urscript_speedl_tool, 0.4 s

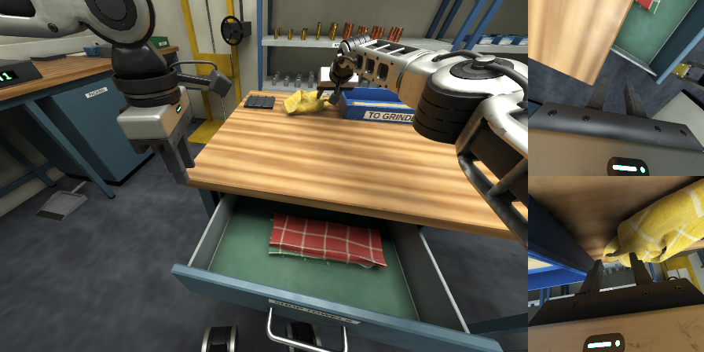R 227 220 663, 4 71 70, -100 0 7, 46. L -140 203 236, 0 100 0, 7 0 -100, 31. Base. Head -3 43. Camera 1115, 0 68 73, 100 0 0

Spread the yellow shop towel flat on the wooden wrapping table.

speedl(in_tool([-0.001, 0.000, 0.006, 0.01, 0.00, 0.01]), a=5) # right
rq_move(147) # right
speedl(in_tool([0.000, 0.000, 0.000, 0.00, 0.00, 0.00]), a=5) # left
rq_move(183) # left
set_base([0.000, 0.000, 0.000])
set_head([0.00, 0.00])
